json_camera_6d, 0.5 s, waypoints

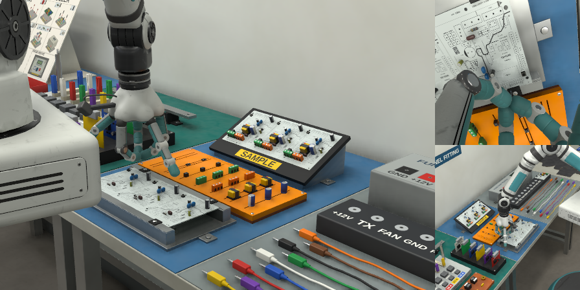R -154 28 1254, 1 93 36, 50 -32 80, 0, tips 0 -7 132, 112 -36 129, 7 7 133, -6 6 133, -108 -35 134. Base. Camera 488, 1 -94 -33
{"arm": {"position": [-0.154, 0.028, 1.254], "rotation": [-0.863, -0.175, 0.473, 0.504, -0.317, 0.803], "gripper": 0.000, "thumb": [0.000, -0.007, 0.132], "index": [0.112, -0.036, 0.129], "middle": [0.007, 0.007, 0.133], "ring": [-0.006, 0.006, 0.133], "little": [-0.108, -0.035, 0.134]}, "base": [0.000, 0.000, 0.000]}

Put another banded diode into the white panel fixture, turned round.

{"arm": {"position": [-0.142, 0.040, 1.222], "rotation": [-0.999, 0.004, -0.039, -0.037, -0.369, 0.929], "gripper": 0.000, "thumb": [0.000, -0.004, 0.130], "index": [0.112, -0.036, 0.129], "middle": [0.003, 0.004, 0.131], "ring": [-0.003, 0.004, 0.131], "little": [-0.111, -0.036, 0.131]}, "base": [0.000, 0.000, 0.000]}
